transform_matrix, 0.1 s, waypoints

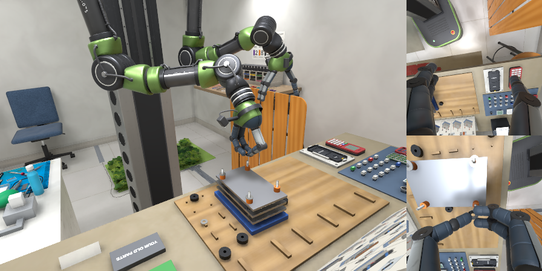R 482 -2 125, 5 -1 -100, -98 21 -5, 2, tips 0 -12 129, 12 7 130, -12 6 130. L 371 321 221, 0 0 -100, 44 90 0, 126, tips 0 75 145, 12 -74 147, -12 -74 147. Base. Camera 857 -473 429, -71 60 -37, 66 75 -7
right matrix: -0.210 -0.977 0.046 0.482 -0.978 0.209 -0.012 -0.002 0.002 -0.047 -0.999 0.125; gripper: 0.002; thumb: 0.000 -0.012 0.129; index: 0.012 0.007 0.130; middle: -0.012 0.006 0.130
left matrix: -0.896 0.444 -0.002 0.371 0.444 0.896 0.004 0.321 0.003 0.003 -1.000 0.221; gripper: 0.126; thumb: 0.000 0.075 0.145; index: 0.012 -0.074 0.147; middle: -0.012 -0.074 0.147
base: 0.000 0.000 0.000

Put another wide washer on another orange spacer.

right matrix: -0.208 -0.977 0.046 0.481 -0.978 0.208 -0.008 0.005 -0.002 -0.046 -0.999 0.119; gripper: 0.000; thumb: 0.000 -0.011 0.128; index: 0.012 0.006 0.129; middle: -0.012 0.004 0.129
left matrix: -0.897 0.442 0.000 0.371 0.442 0.897 0.005 0.320 0.003 0.004 -1.000 0.222
